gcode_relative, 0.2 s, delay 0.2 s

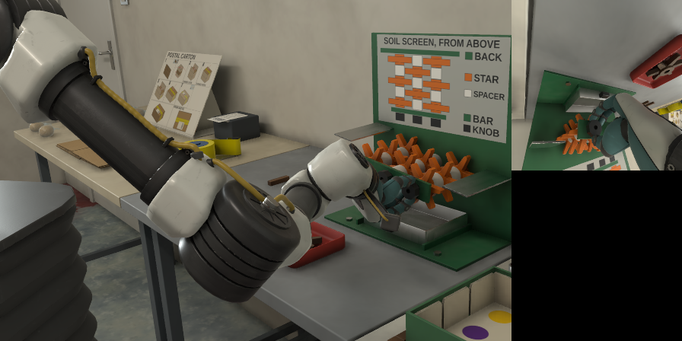R 492 -558 116, 80 -60 -1, 32 44 -84, 18, tips 5 30 123, 25 62 125, 4 63 124, -10 41 57, -22 41 51. Base. Camera -504 -651 480, 89 34 -30, 33 -94 -8

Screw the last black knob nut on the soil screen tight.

G91 G1 X0.3 Y0.3 Z0.0 A0.2 B-0.1 C-0.2 S1.1
M100 (thumb) 1.1 0.5 -0.6
M100 (index) 0.0 -1.6 -1.1
M100 (ring) 0.4 1.2 -0.6
